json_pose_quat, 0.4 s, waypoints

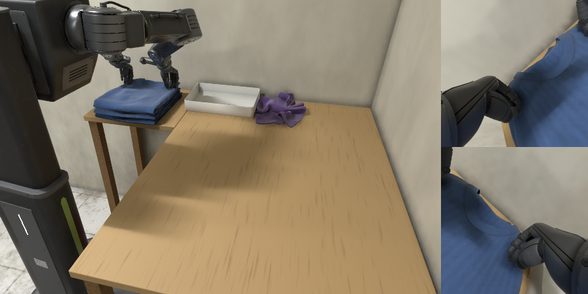R 622 -62 68, -6 0 -100, 99 9 -6, 0, tips 13 36 103, 18 47 104, 4 47 105, -11 47 102, -23 49 92. L 605 130 68, -7 -1 -100, -99 -8 7, 0, tips 13 -35 103, 18 -46 105, 3 -48 105, -11 -47 102, -23 -48 92. Base. Camera -588 -723 612, 80 27 -54, 32 -95 0
{"right": {"position": [0.622, -0.062, 0.068], "rotation": [0.023, -0.675, -0.737, 0.023], "gripper": 0.000, "thumb": [0.013, 0.036, 0.103], "index": [0.018, 0.047, 0.104], "middle": [0.004, 0.047, 0.105], "ring": [-0.011, 0.047, 0.102], "little": [-0.023, 0.049, 0.092]}, "left": {"position": [0.605, 0.130, 0.068], "rotation": [0.028, 0.735, -0.677, -0.021], "gripper": 0.000, "thumb": [0.013, -0.035, 0.103], "index": [0.018, -0.046, 0.105], "middle": [0.003, -0.048, 0.105], "ring": [-0.011, -0.047, 0.102], "little": [-0.023, -0.048, 0.092]}, "base": [0.000, 0.000, 0.000]}

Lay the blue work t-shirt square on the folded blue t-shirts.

{"right": {"rotation": [0.022, -0.675, -0.737, 0.022], "gripper": 0.005, "thumb": [0.013, 0.030, 0.105], "index": [0.017, 0.049, 0.105], "middle": [0.004, 0.049, 0.106], "ring": [-0.011, 0.049, 0.102], "little": [-0.023, 0.051, 0.092]}, "left": {"position": [0.606, 0.130, 0.067], "rotation": [0.026, 0.735, -0.677, -0.020], "gripper": 0.005, "thumb": [0.013, -0.031, 0.104], "index": [0.018, -0.048, 0.105], "middle": [0.003, -0.049, 0.105], "ring": [-0.011, -0.049, 0.102], "little": [-0.023, -0.051, 0.091]}}
